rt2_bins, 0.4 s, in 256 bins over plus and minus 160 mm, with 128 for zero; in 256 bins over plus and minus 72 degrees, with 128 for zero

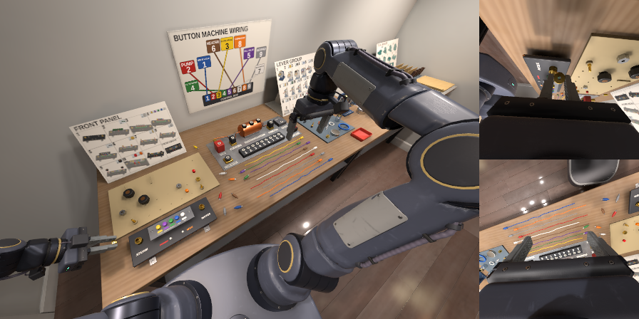R 380 -365 356, 0 0 -100, 0 100 0, 110. L 320 352 97, 16 -61 -78, 97 26 0, 20. Base. Camera 45 -23 704, 62 -20 -75, -31 -95 0

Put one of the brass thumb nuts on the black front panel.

0 128 127 128 128 128 128 0 133 83 134 175 140 130 255 128 128 128
